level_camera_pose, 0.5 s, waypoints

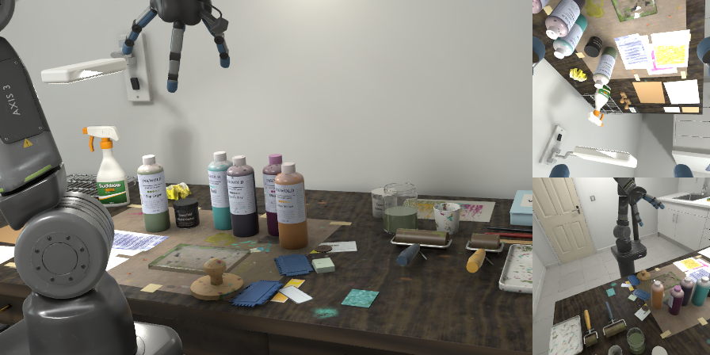R -167 92 1240, -24 83 51, -97 -22 -9, 150, tips 0 -86 147, 86 0 147, 0 86 147, -86 0 147. Camera 532, -2 26 97, 100 8 0
R458523560476583551403478491150t500500500i500500500m500500500r500500500

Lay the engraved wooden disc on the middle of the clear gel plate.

R466534554460582541409466478150
